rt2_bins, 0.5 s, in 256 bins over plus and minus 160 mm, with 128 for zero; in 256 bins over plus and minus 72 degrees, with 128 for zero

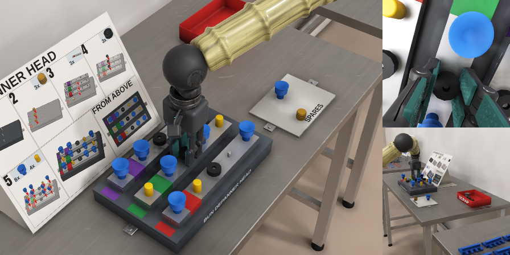R 686 -173 933, 0 0 -100, 98 -22 0, 27. Base. Camera 343 642 1871, 27 -66 -70, -93 -38 0

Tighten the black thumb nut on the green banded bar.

0 128 128 128 128 128 129 169 128 128 128
